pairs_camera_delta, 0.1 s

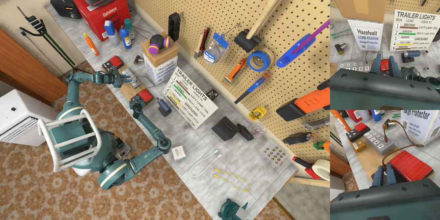R -226 -102 1284, -18 -61 77, 98 -17 9, 10. L -245 -214 1101, 73 -13 67, 40 87 -27, 22. Base. Camera 1274, 0 -32 -95

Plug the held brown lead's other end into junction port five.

R: position x=-1 y=+2 z=+5 grip=-10
